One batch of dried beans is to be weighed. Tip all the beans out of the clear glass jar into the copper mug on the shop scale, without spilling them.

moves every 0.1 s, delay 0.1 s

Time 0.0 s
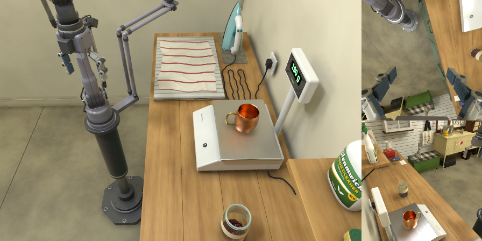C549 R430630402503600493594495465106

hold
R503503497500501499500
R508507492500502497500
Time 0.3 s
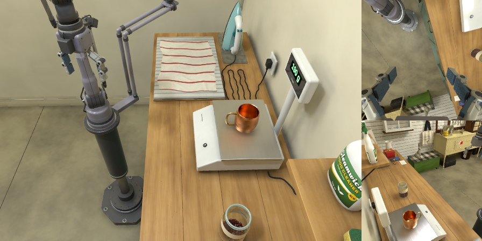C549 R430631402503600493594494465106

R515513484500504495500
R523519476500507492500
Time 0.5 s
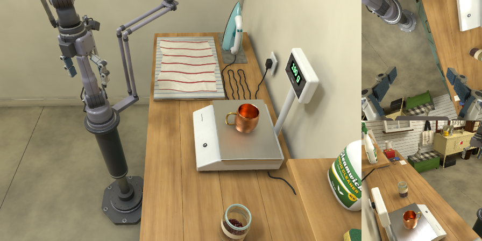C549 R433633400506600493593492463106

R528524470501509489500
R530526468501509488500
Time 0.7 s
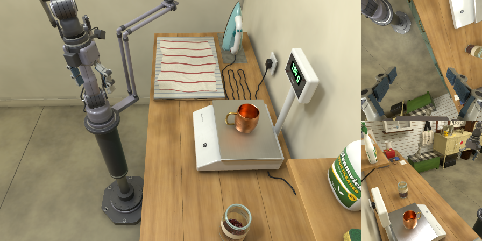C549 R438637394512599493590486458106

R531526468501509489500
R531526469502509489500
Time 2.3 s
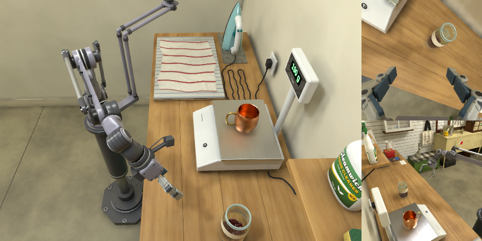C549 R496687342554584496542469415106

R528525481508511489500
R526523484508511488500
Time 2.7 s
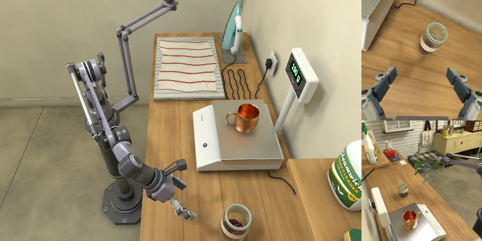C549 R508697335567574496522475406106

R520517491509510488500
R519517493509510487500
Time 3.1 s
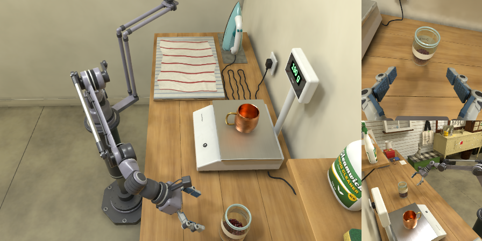C549 R517705331579561495503487401106

R514512496509507490500
R509508498506505492500
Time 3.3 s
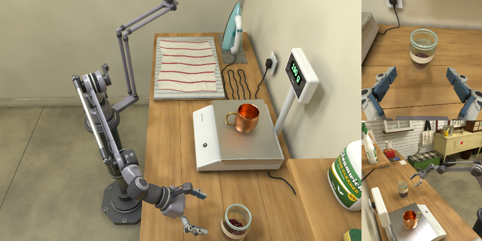C549 R520708330584555494496495400106

R505505499504503495500
hold
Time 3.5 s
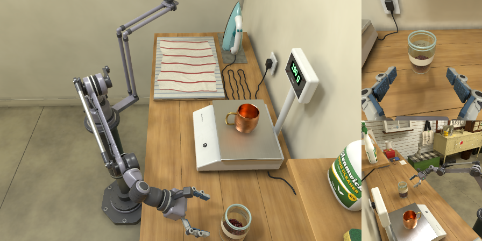C549 R522709330586550493493499400106

hold
R501500500
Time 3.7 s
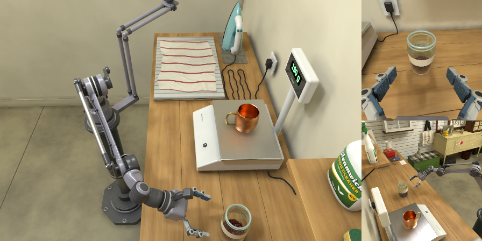C549 R522709330587550493492500400106

R508504500
R516508500
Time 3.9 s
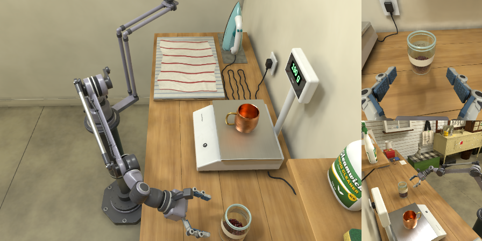C549 R523710330586550493492500400106

R525514499
R532518499
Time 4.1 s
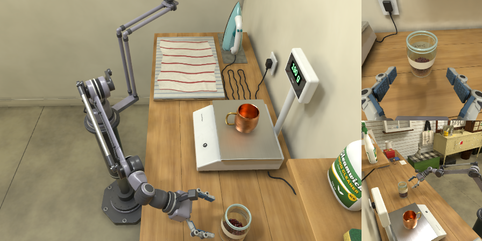C549 R527712330586550493492500400106

R533518499
R531517498
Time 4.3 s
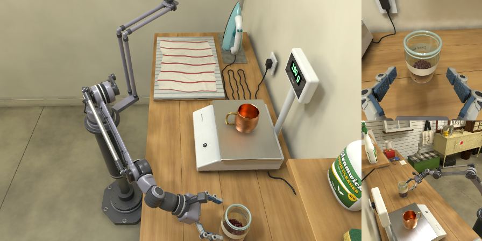C549 R535716329586550493492500400106

R527515498
R523513499
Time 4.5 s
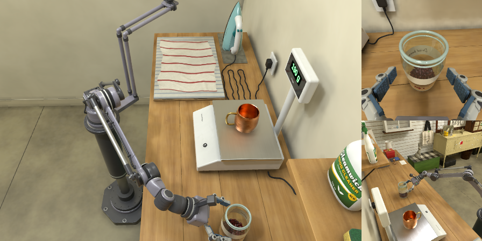C549 R541720329586550493492500400106

R516510499
R511507499
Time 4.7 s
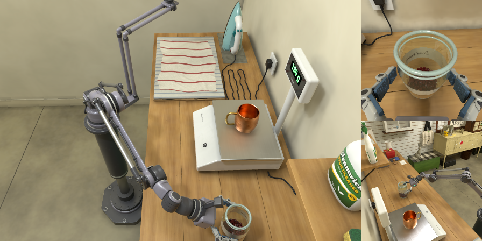C549 R546722329586550494492500400106

R505503499
hold
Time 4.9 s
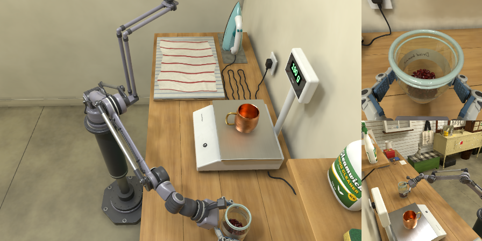C549 R548723329586550493492500400106

R500500500
R500500500500500500464
hold
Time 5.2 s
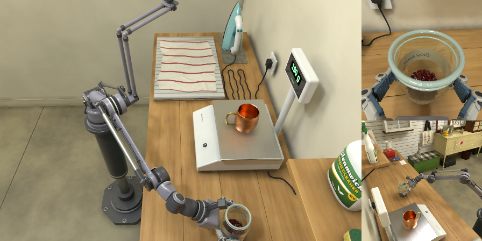C549 R548723329586550493492500400106

hold
hold
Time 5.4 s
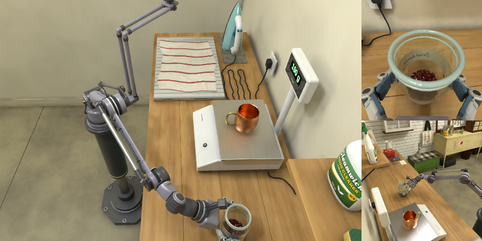C549 R548723329586550493492500400095

hold
hold
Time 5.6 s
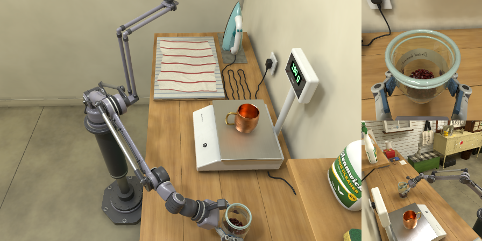C549 R547723328586550493492500400086

hold
hold
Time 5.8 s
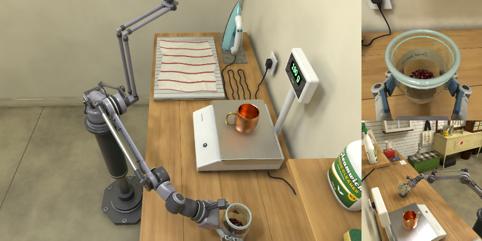C549 R548723328586550493492500400086

R501494501
R501485501
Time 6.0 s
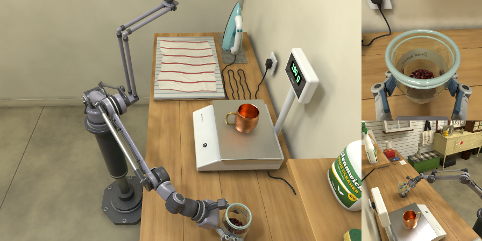C549 R548723329586550493492500400086

R500471502
R500460505499500500500
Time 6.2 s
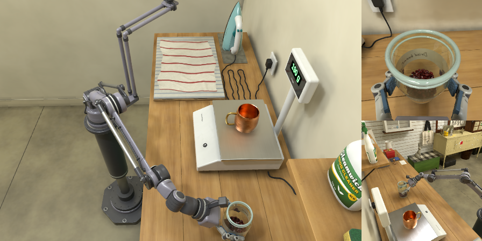C549 R548719329586550493492500400086

R501455511496500501500
R503455515493500502500
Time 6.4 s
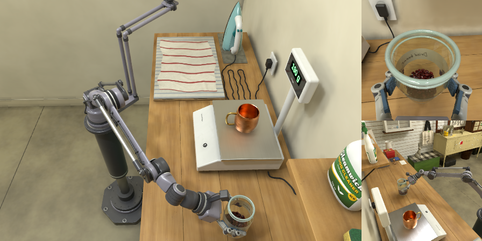C549 R548710330586551493492499400086

R504460520490500503500
R503466523486500504500
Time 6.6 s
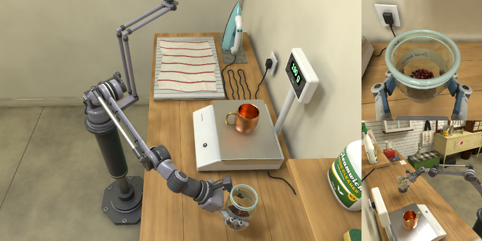C549 R549701334585552490492493401086

R504472526484500505500
R504477527484499506500
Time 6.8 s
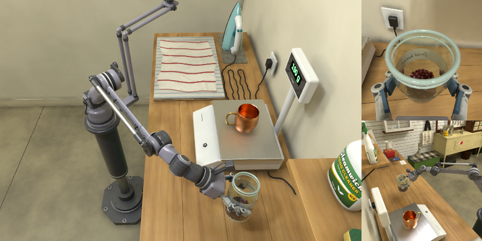C549 R549694339583553484493481402086

R505480530484499506500
R505482533483500505500
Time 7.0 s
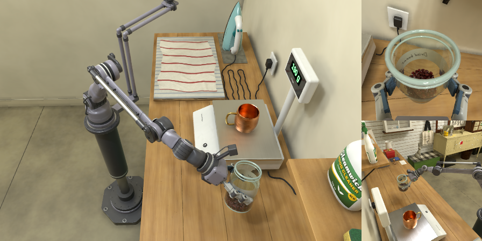C549 R550690346581555478495469405086

R506485537483500505500
R507488538484499505500
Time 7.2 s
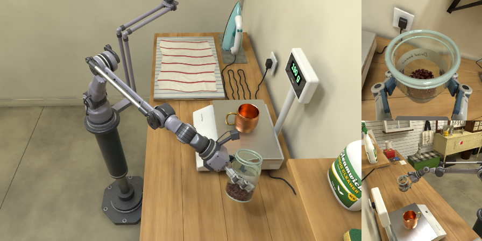C549 R551686353579554470496457410086

R507490540485499505500
R507492542485500505500
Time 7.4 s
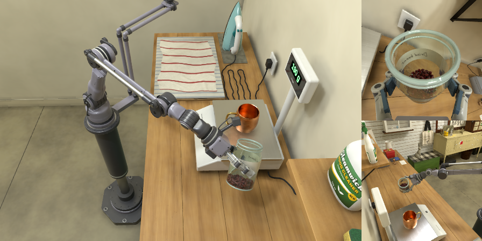C549 R552684361577553464498446416086

R507493543486500505500
R508494544486499505500
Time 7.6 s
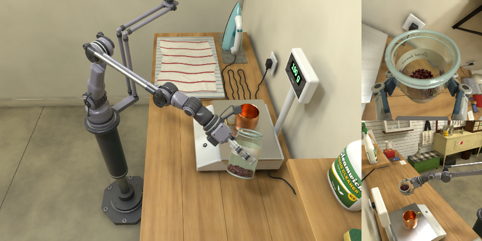C549 R554682371575551458500437422086

R507496544486499505500
R507498543487499504500
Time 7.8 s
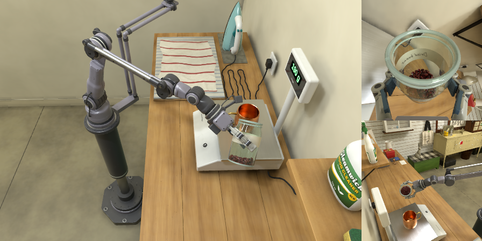C549 R555681380573549453503429429086

R506498533490500503500
R504499522494500503500
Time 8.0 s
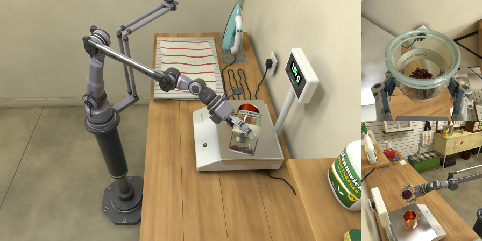C549 R557681389572547449505423436086

R501499511497500502500
R500499503
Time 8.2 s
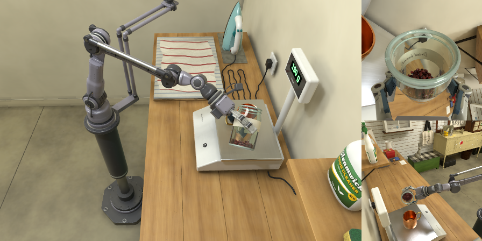C549 R557681393571546447506421439086

hold
hold
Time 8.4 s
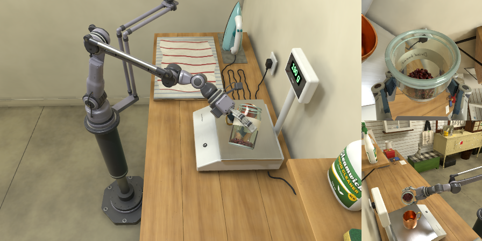C549 R557681393571546447506421439086

hold
hold
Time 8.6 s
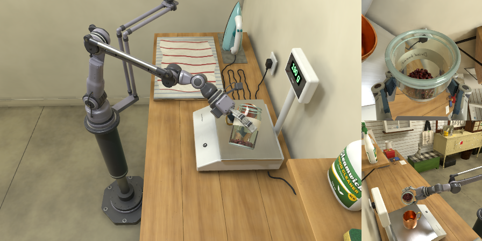C549 R557681393571546447506421439086

hold
hold
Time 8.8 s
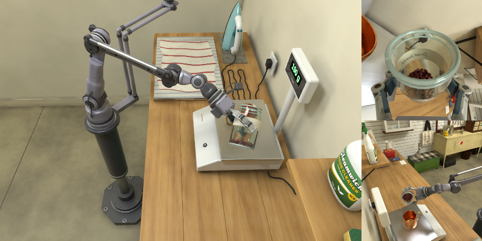C549 R557681393571546447506421439086

hold
hold
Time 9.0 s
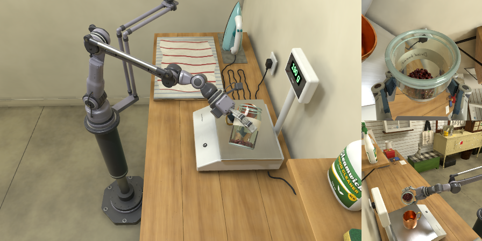C549 R557681393571546447506421439086

R500499501496500501500
R501499503493500502500
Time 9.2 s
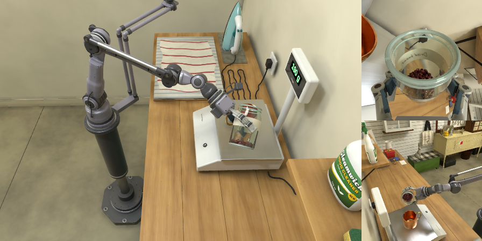C549 R557681393571546447506420440086

R502498505488500504500
R503498506484500505500
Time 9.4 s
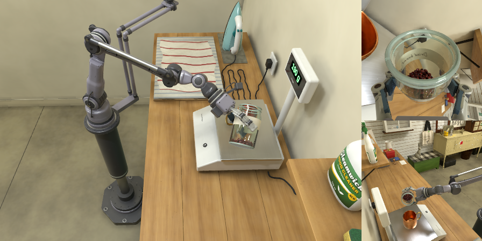C549 R557681394570544444508417445086

R503498507483500506500
R503497508483500506500
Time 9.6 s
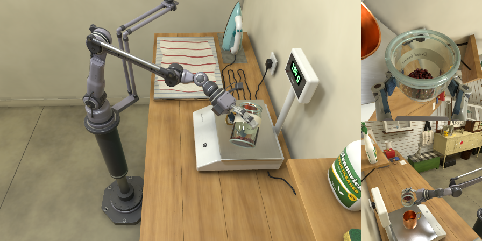C549 R558680395569539438511411457086

R504496508483500506500
R504496508482500506500
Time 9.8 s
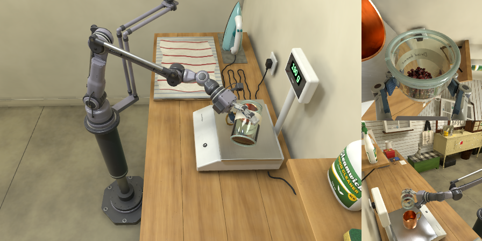C549 R559680397567533434515406468086

R503495508482500506500
R503493508483500506500
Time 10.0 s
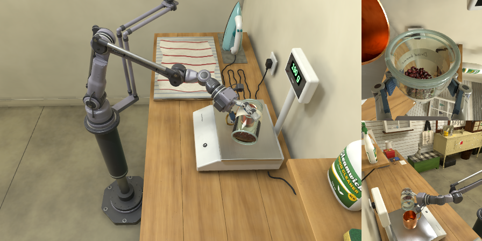C549 R560679399566527430519404481086

R502492507484500505500
R502492507486500505500
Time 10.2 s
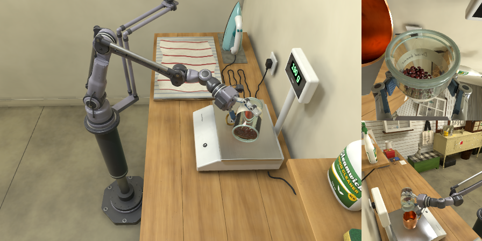C549 R560677400565521427523403493086

R502494506487500504500
R502495505489500504500
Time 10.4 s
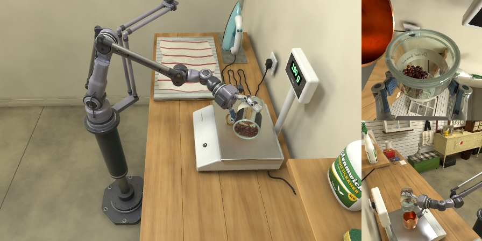C549 R561676402564515425527404503086

R501495504491500503500
R501495504492500503500
